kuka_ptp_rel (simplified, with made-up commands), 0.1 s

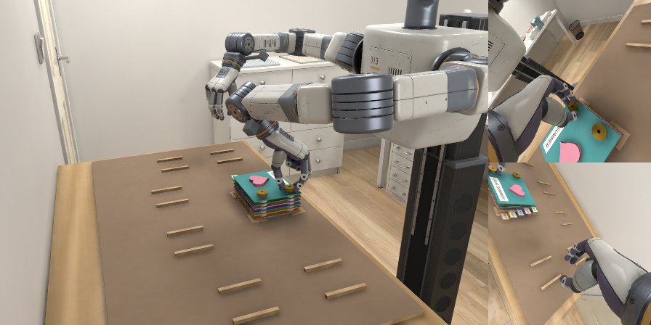R joints 117 93 -112 123 95 -58 -4, 440 -349 148, 0 1 -100, 83 56 0, 34, tips 15 23 124, 24 71 126, 6 72 125, -10 40 66, -21 39 59. L joints 93 15 -102 92 121 -102 -129, 407 51 76, 0 -1 -100, 90 -43 0, 16, tips 14 -28 125, 24 -60 125, 6 -58 125, -10 -43 56, -22 -42 51. Torso joints 670. Base. Camera 815 876 518, -31 -87 -39, -94 34 -2

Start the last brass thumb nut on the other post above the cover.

R: PTP_REL {A1 -0.03, A2 0.02, A3 -0.04, A4 -0.03, A5 0.01, A6 0.05, A7 -0.07}
R: GRIP(33.5)
L: PTP_REL {A1 0.64, A2 -1.51, A3 -0.58, A4 1.99, A5 -3.90, A6 -2.12, A7 -7.61}
L: GRIP(0.7)
